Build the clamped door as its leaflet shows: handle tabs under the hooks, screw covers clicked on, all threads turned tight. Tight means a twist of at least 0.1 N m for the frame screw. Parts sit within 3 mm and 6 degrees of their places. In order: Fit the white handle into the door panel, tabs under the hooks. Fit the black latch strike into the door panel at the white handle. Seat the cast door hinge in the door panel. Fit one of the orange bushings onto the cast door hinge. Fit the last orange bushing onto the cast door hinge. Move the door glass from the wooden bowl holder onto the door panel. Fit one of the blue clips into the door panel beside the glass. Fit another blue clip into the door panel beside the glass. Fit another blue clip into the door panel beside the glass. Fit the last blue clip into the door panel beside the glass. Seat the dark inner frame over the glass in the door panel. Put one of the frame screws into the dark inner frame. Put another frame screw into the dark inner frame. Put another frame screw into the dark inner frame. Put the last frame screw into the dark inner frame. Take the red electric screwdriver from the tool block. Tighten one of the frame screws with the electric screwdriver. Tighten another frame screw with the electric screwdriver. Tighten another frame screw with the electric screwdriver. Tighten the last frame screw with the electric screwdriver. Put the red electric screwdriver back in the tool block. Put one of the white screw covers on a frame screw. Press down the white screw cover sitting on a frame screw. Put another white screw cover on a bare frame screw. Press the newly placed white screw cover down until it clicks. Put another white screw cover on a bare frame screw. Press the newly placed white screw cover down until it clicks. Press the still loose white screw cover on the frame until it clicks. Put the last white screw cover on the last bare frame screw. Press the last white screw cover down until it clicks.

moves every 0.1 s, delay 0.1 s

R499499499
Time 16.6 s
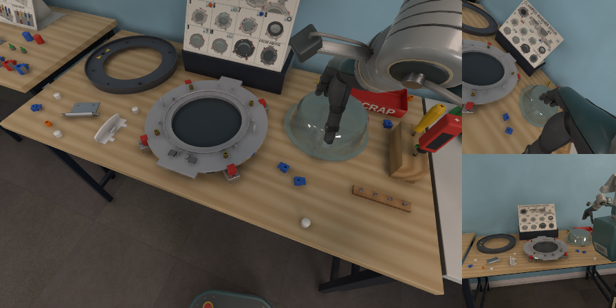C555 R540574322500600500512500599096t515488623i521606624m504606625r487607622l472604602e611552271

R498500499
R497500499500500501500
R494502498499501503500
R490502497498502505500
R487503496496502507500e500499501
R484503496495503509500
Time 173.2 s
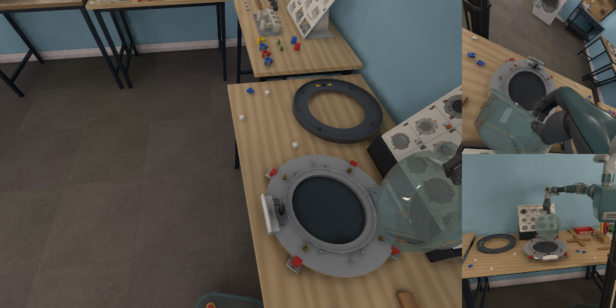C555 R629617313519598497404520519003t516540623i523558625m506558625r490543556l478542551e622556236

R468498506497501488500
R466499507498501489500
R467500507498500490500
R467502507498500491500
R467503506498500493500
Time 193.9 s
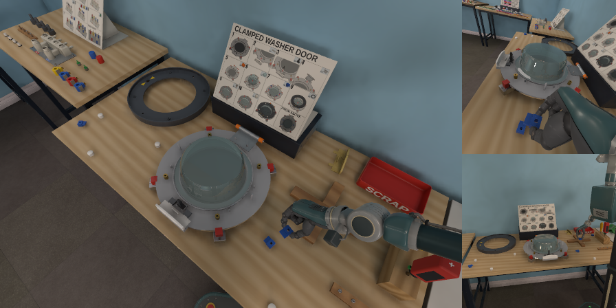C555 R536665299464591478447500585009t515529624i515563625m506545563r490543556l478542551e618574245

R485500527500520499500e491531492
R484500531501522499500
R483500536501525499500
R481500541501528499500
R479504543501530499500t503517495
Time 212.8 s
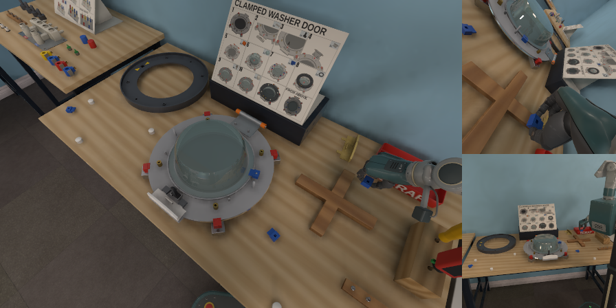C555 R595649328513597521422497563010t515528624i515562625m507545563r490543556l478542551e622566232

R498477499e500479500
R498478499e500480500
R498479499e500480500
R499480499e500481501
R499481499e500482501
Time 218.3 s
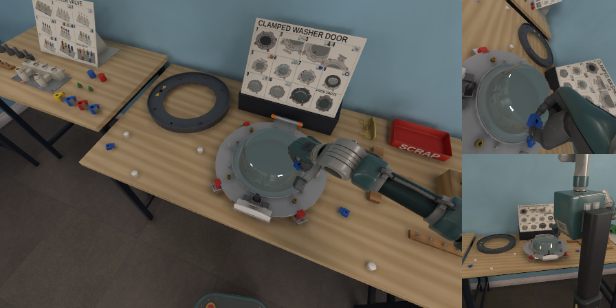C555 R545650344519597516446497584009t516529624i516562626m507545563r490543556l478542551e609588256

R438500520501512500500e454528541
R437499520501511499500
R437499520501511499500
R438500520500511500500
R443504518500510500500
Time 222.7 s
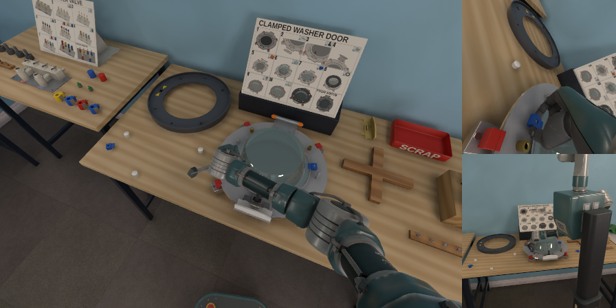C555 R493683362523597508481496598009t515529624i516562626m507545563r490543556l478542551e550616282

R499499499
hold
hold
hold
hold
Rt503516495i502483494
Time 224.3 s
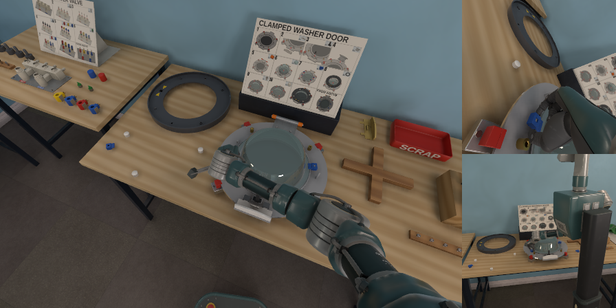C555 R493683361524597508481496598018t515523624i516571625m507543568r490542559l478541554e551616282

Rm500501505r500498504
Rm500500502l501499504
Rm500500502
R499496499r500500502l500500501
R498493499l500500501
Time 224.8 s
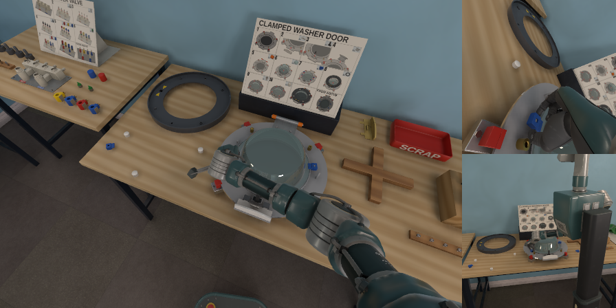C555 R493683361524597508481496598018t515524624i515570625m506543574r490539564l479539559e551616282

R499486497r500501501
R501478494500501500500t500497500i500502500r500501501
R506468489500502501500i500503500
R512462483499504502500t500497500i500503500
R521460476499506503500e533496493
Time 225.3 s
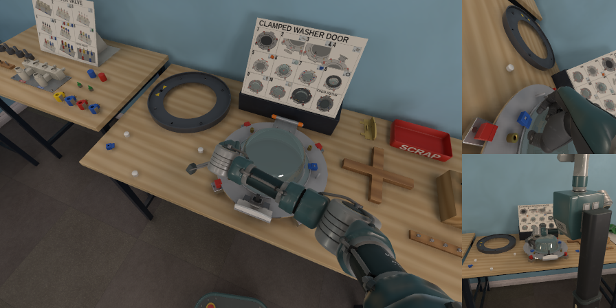C555 R495672358523597508483496598021t515521624i515572625m506543574r490540566l479539560e555615282

R529462469499508503500e538496488
R538470465499510503500e541498480
R543481462499511504500e541499472
R549491461499512505500e543499465
R553497462499513505500e544496460
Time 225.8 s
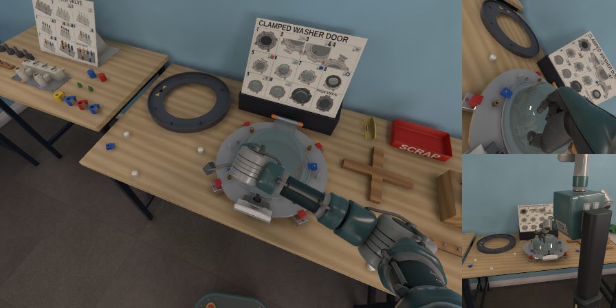C555 R513656342517599504499496600023t515520624i515573625m506543574r490540566l479539560e575614273

R556502464499514505500e544492458
R557504468500514505500e543486457
R557510473500513505500
R558515478500513505500
R558521483501513505500
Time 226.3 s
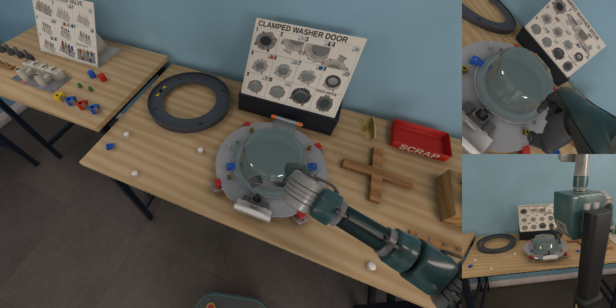C555 R543659326507600501524498597023t515520624i515573625m506543574r490540566l479539560e597609251

R559525488501512504500
R559527492501512504500e521478474
R559527495502512504500e517479479
R560527498502512504500e513483483
R560526500502511504500e509488487
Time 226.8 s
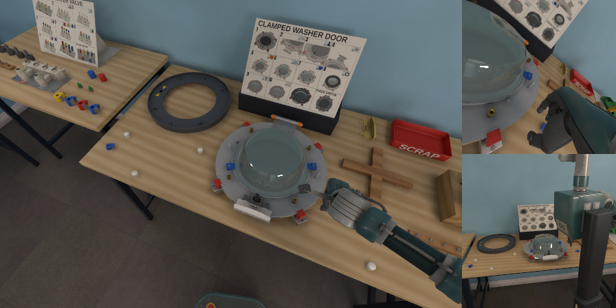C555 R574673322499600502545499590023t515520624i515573625m506543574r490540566l479539560e609599235

R554523501502510504500e506492492
R546520501502509503500
R534514501502507502500
R521509500501504501500
R509504500501502500500
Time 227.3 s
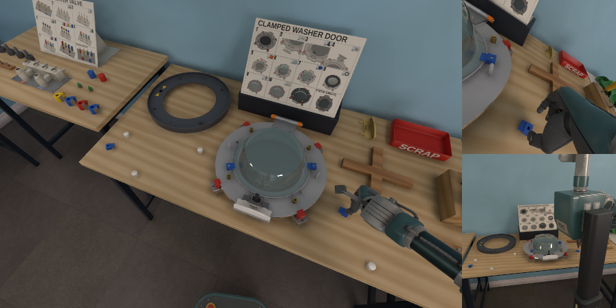C555 R597684323493600505558500581023t515520624i515573625m506543574r490540566l479539560e611595232

hold
R499499499
hold
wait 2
R498507498500499500500
R496514496500498500500
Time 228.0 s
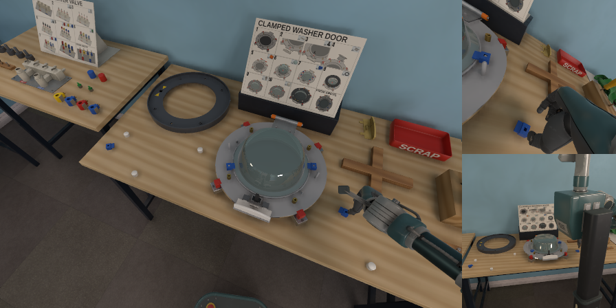C555 R599685323493600506559500581023t515520624i515573625m506543574r490540566l479539560e611595231

R495521495499498500500
R496523496500498500500t500503500i500497500
R496521497t500505500i500495500
R497515499t500505500i500495500
R498507500t500504500i500495500
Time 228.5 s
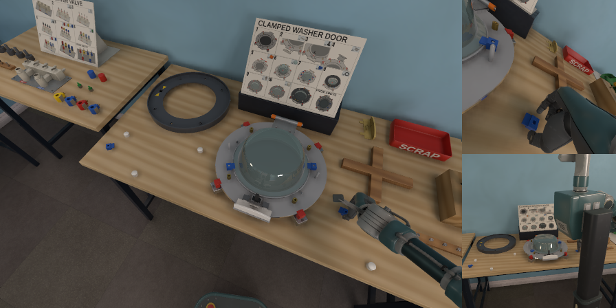C555 R598695322492600505556500583019t515523624i515571625m506543574r490540566l479539560e608601232

Rt500504500i500495500
Ri500495500
Rt500504500i500495500
Rt500504500i500495500
Rt500502499i500496499
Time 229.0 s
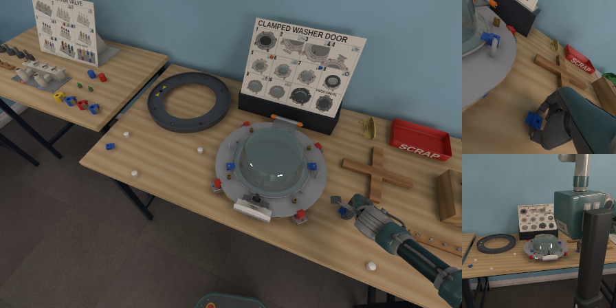C555 R597697322492600505556500583011t515528624i515565626m506543574r490540566l479539560e607602232

Rt500508498i501490497m500500498r500500498l500501498
Rt501515495i502485494m500500497r500500497l501500497
Rt502518495i503484495m500500497
Rt502518495m500500497r500500497l501501497
Rm500500497r500500497l501500497
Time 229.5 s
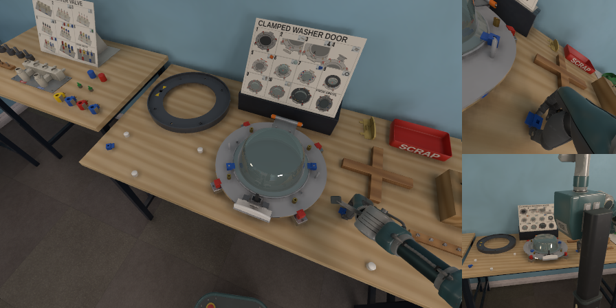C555 R597697322493600505556500583009t515529624i515562625m506543572r490540563l479539557e607602232

Ri502484494m500500497
Rm500500497r500500497l500500498
hold
Rm500500497r500501497l500500498
R499495499
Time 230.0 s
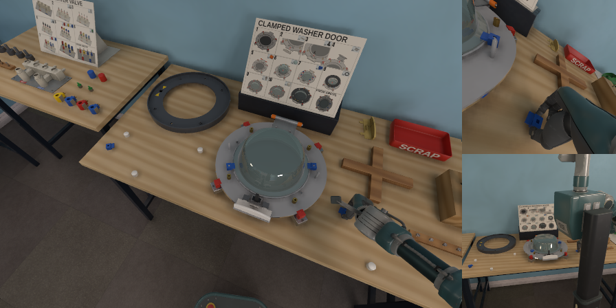C555 R597697322492600505556500583009t515529624i515563625m506544567r491540559l479540554e607602232

R498491500i503484495m500500497l500501498
R492483502500502500500m500501498r499501499
R483476505500504500500
R470469510500506500500e500498508
R458467513500508499500m500501499r500501499l500501499e494506514
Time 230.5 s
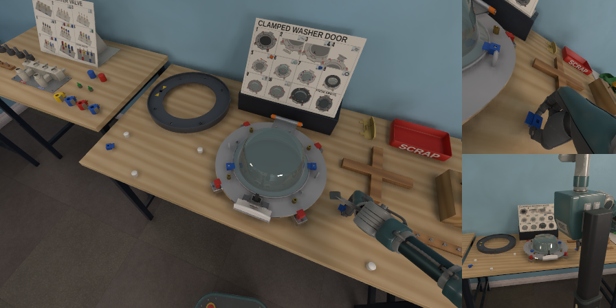C555 R594691323492600505559500581009t515529624i516563625m506544564r490541557l479541551e608601232

R448471517500511500500e484519520
R443478519500512500500e474529525
R444487519500512500500e468530528
R450493516500510500500
R464497512500508500500
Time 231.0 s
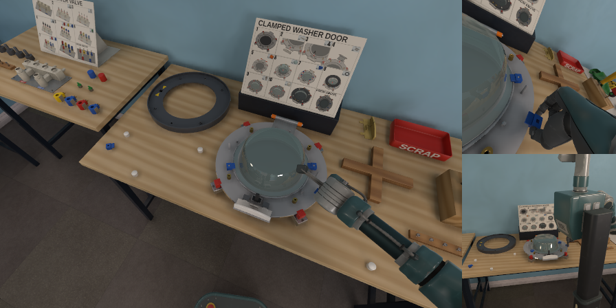C555 R570677332494600507573500569009t515529624i516563625m506545563r490542556l478542551e598610242

R477499507500505499500
R489500502
R496500500
hold
hold
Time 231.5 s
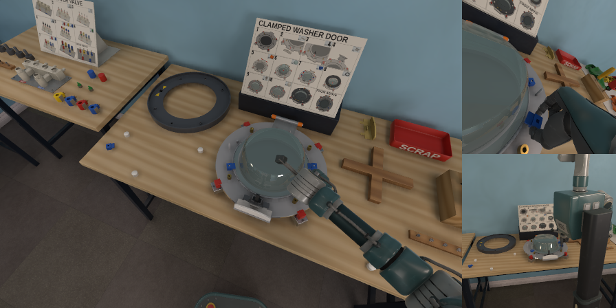C555 R559677335495600507578500562009t515529624i516563625m506545563r490542556l478542551e590616248

R498502500499501500500
R498504501499502500500
R498505501499503499500
R498504501499503499500
R498502500499502499500
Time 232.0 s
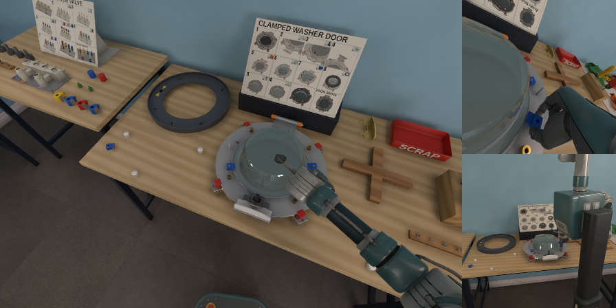C555 R559679336495600506580500560009t515529624i516563625m506545563r490542556l478542551e588617249

hold
Rt503517495r500501500
hold
R499500499
R499501499
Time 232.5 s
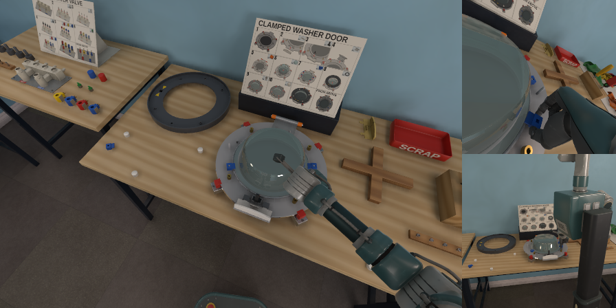C555 R559679336496600505581500559009t516529624i516563625m506545563r490543556l478542551e587618250

R499502499500500499500
R499503499
R499504499
R499505499
R499505499
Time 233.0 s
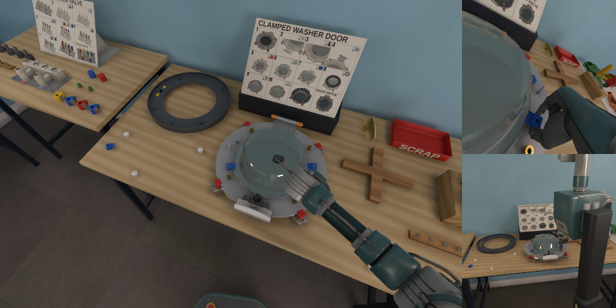C555 R559681336497600505581500559009t516529624i516563625m506545563r490543556l478542551e587618250

R499504499
R499504499
R499504500
R499504500
R499504499
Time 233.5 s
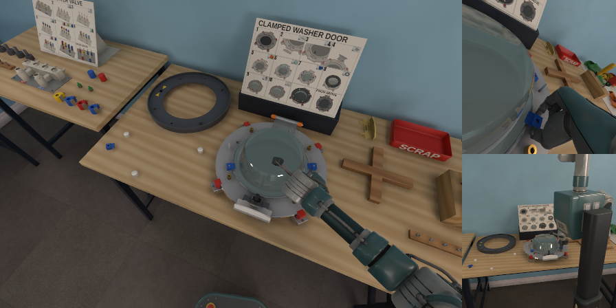C555 R559684336497600505581500559009t516529624i516563625m506545563r490543556l478542551e586619250

R499504499
R499503499
R499499499
hold
hold
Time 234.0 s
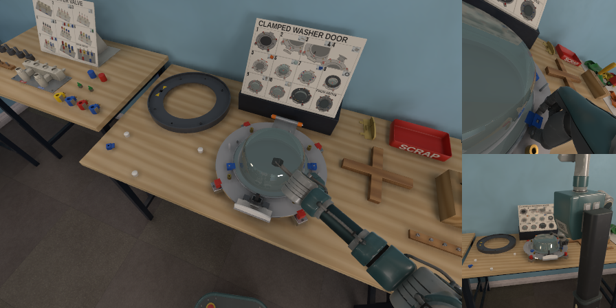C555 R559684336497600505581500559009t516530624i516563625m506545563r490543556l478542551e585619250

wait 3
Rt501509498i501491498
R498499499t500501500i500499500
Rt500499500i500501500
R498499498t500498500i500501500
Rt500498500i500502500
R498499499t500497500i500502500
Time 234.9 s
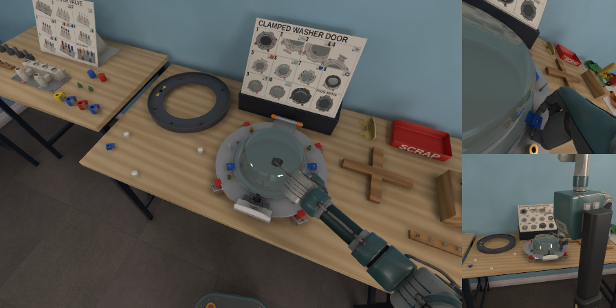C555 R558684336497600505581500559013t516528624i516566626m506545563r490543556l478542551e585619250

R498499499t500497500i500504499m500499504r500499502l500499501
Rm500499506r500499504l500498505
Rt499498500i499502500l500499504
Ri499501500m500500506r500498506l501499506
R500499499m500500505r500499505
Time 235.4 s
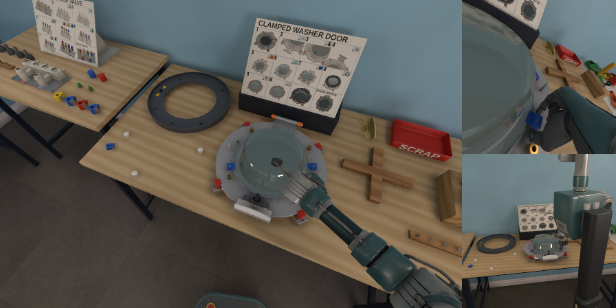C555 R558684336497600505581500559018t515524624i515570625m506544569r490541561l478540555e585619250

R499496499m500499504r499500503l501499504
R499492499m500499503r500500502l500500502
R497484499499499499500m500500502r500500502
R493477498499497499500t500497500i500503500l500500501
R484468497498494498500t500496500
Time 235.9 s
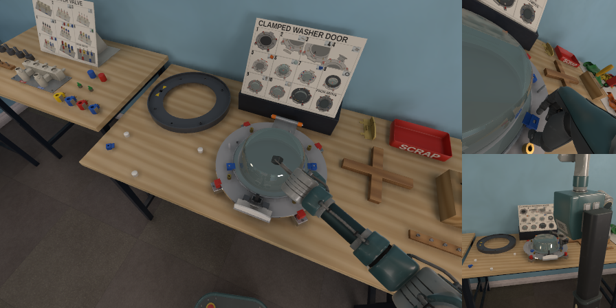C555 R558679336497600504580500560018t515524624i515570625m507543574r490541565l479539559e586619250

R476461495496491497500i500503500
R464460494495486495500e499494517
R454465493494482494500e493496522
R446476491493478492500e484500525
R440486490492476491500e477503526
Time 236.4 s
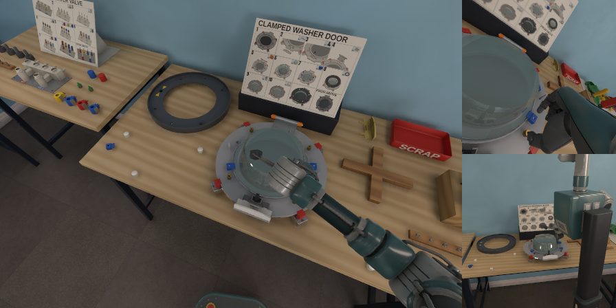C555 R541661333505600497564499577023t515520624i515573625m507544574r490541566l479539560e585617256

R436496489493474490500e471505526
R436503489494474489500e467505524
R442509489495476490500e467505520
R450511491497480491500e471504516
R464510493498486494500
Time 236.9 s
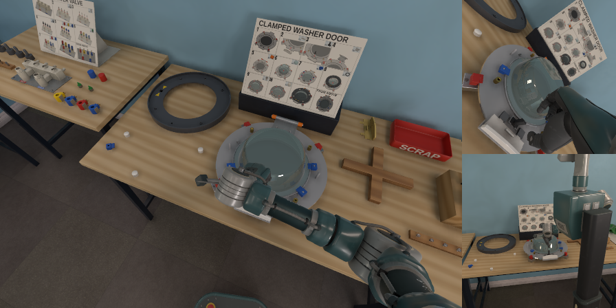C555 R512661327526596494524500597023t515520624i515574625m507544574r490541566l479539560e571619269

R477506495499491497500
R489503497499495499500
hold
R499500499500500500500
hold
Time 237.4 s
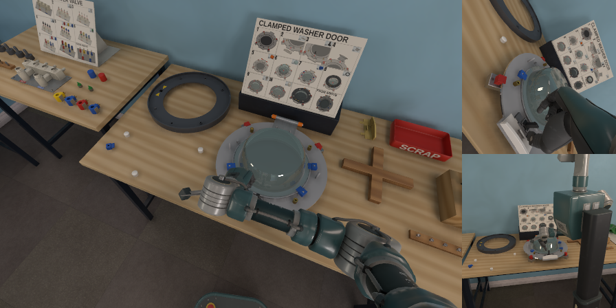C555 R504663325532595496512500599023t515520624i515574625m507544574r490541566l479539560e564620272

hold
B502504500
B505510500
R498500500 B508518500
B511526500
B515533500
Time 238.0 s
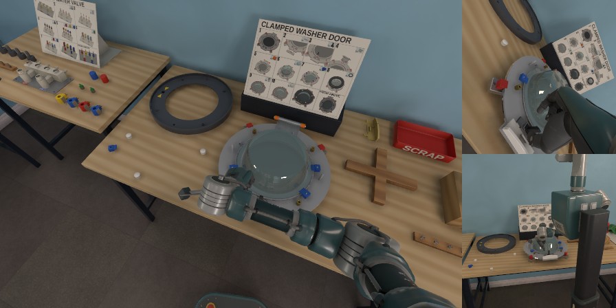C555 R503663326531595496512500599023t515520624i515574625m507544574r490541566l479539560e564620272

B518539500
B521545500
B523550500
B525555500
B527559500
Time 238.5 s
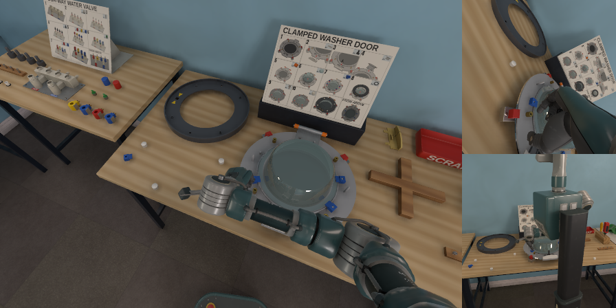C555 R503663326531595496512500599023t515520624i515574625m507544574r490541566l479539560e566620271

B529563500
B530565500
B530567500
B531567500
B531567500
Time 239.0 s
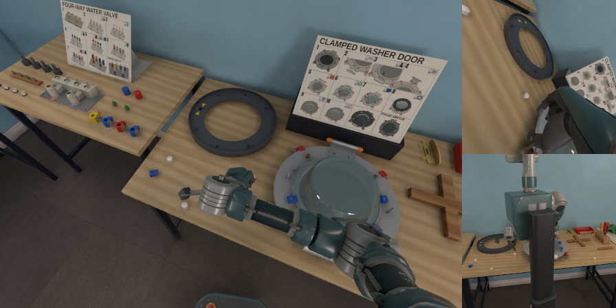C555 R503663325532595496512500599023t515520624i515574625m507544574r490541566l479539560e567620270

B531566500
B529565500
B528562500
B527558500
B525554500
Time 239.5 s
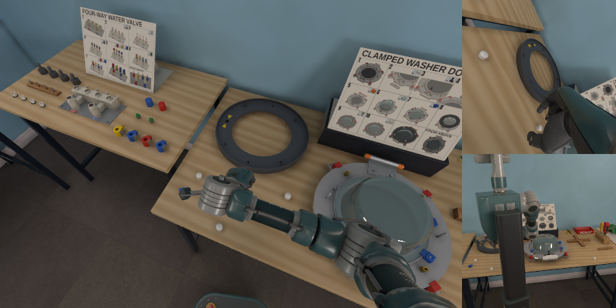C555 R504663325532595496512500599023t515520624i515574625m507544574r490541566l479539560e567620270

B523550500
B520544500
B517538500
B514531500
B511524500
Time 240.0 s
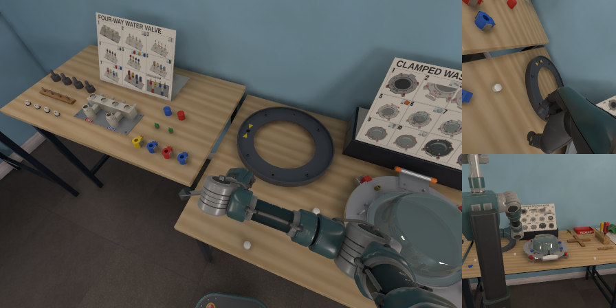C555 R504663325532595496512500599023t515520624i515574625m507544574r490541566l479539560e566620270

B508517500
B504509500
hold
hold
R496503498500498499500 B500500500
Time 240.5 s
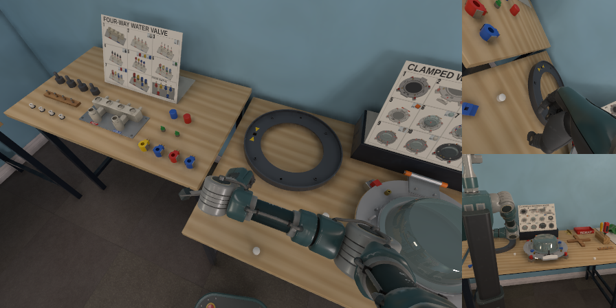C555 R504663325532595496512500599023t515520624i515574625m507544574r490541566l479539560e564620271

R488509497500495498500
R476517496500491496500
R466525493500487494500
R459531491500483492500
R456535490501481492500e467504505
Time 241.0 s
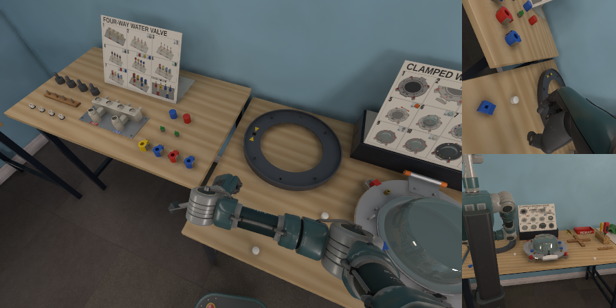C555 R493671323538592501497500600023t515520624i515574625m507544574r490541566l479539560e558622272

R458533490501482492500
R464528492501484493500
R473520494501488496500
R483513496501492498500
R492506497
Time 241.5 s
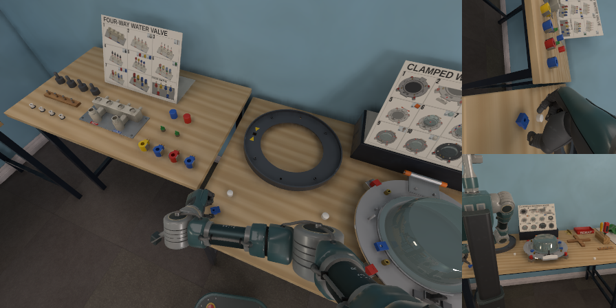C555 R476685320547587515470500595023t515520624i515574625m507544574r490541566l479539560e542623273

hold
hold
hold
R502506502500501500500
R505512505501502500500
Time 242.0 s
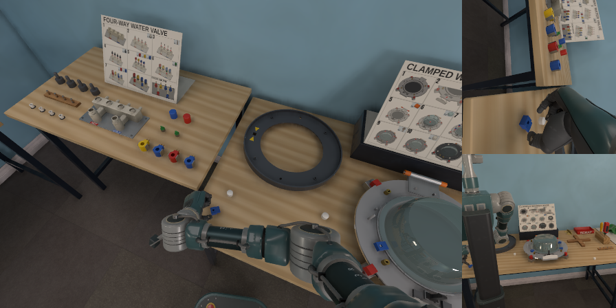C555 R474687319547587516468500595023t515520624i515574625m507544574r490541566l479539560e540624273

R508517506501503500500
R509519506t500504500i500498500
R508516504500501500500t500506500i500496500
R506511502i500496500
R503505500t500505500i500496500
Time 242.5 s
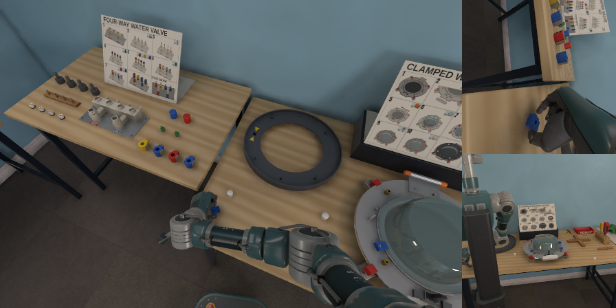C555 R478695322548587514471500596018t515524624i515571625m507544574r490541566l479539560e540625271

Rt500504500i500496500
R499500499t500504500i500496500
Rt500504500i500496500
Rt500504500i500496500
Rt500499500i500499500
Rt501506498i501494498m500500499l500500499
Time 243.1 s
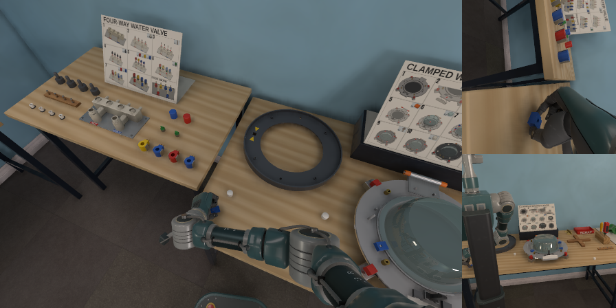C555 R479696323548587515471500596010t515529625i515566626m507544574r490541566l479539560e540625271

Rt501512496i502488496m500500497r500500497l501500497
Rt501518495i502484495
Rt501516495m500500497
Rm500500497r500500497l501500497
Rm500500497
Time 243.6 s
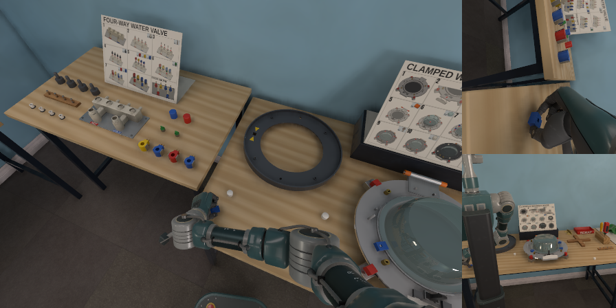C555 R479696323548587515471500596008t515531624i515565625m507544571r490541563l479539557e540625271

Rm500500497r500500497
Rm500500497r500500497l500500498
R500499499
R500496499i503484495m500500497r500501497l500501498e501497504
R501492499500501500500
R509486500500502500500m500500497l500501499
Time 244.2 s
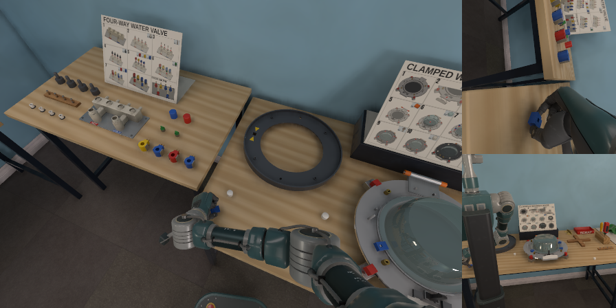C555 R479696322548587514471500596008t515531624i515565625m507544566r491541558l479539553e540625272

R519482499500504500500m500501498r499501499l500501499
R535480499500507500500
R547480498500509499500e540495499
R558481499500511499500m500500499r500501499l500501499e546492497
R563481499500513500500e549491493
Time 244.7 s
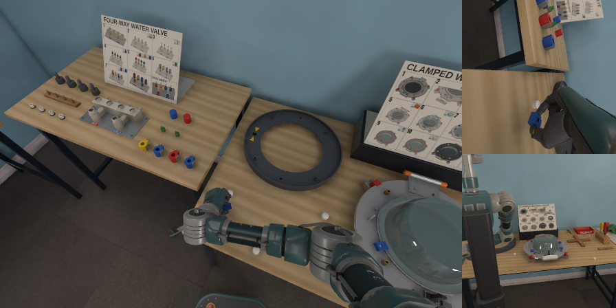C555 R493687322549587510480500598008t515531624i516565625m507545563r490542557l479541551e553623272

R566482499500513500500e549489490
R565483499500513499500e547486488
R565483499500513499500e544484486
R565483499500513499500e543482485
R566485498500513499500e542480484
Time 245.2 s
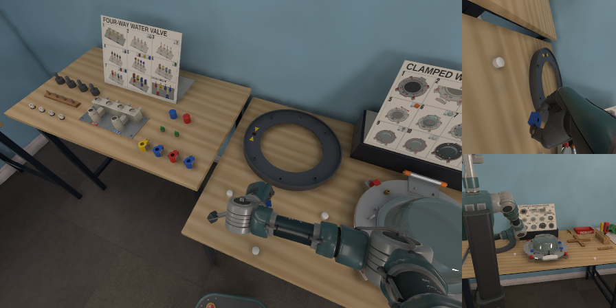C555 R527678322549587499503500600008t515531624i516565625m507545562r490543556l478542551e578617266

R566487499500513500500e539479482
R566491499500513500500e536478481
R567494499500513499500e532478481
R567497499500513499500e529478481
R567498498500513499500e526478482
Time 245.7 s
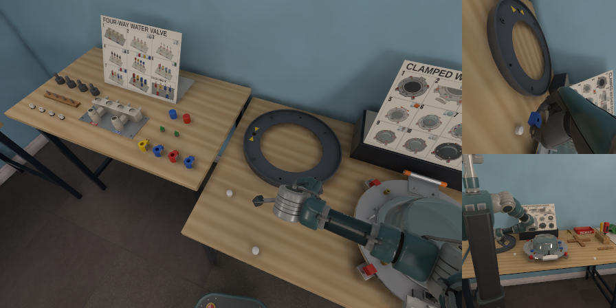C555 R562673322548587487526500597008t515531624i516565625m507545562r490543556l478542551e597605257

R568499498500514499500
R568498499501514500500
R566499499501513500500t503515495
R564501499501512500500
R554505498500510500500e508488495
